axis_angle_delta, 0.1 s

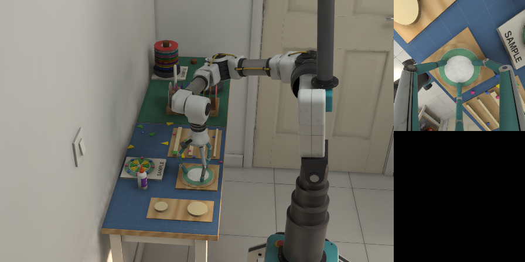R 433 24 787, 1 0 -100, 52 -85 0, 74, tips 0 -44 200, 37 22 199, -38 22 199. Base. Camera 109 1666 2099, 16 -81 -56, -98 -20 0

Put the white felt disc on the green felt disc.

position: 1.1 2.1 0.5; rotation: 0.90 -0.44 0.00 2.0; gripper: 7.7; thumb: 0.0 -0.1 0.0; index: 0.1 0.0 0.0; middle: -0.1 0.0 0.0
base: 0.0 0.0 0.0
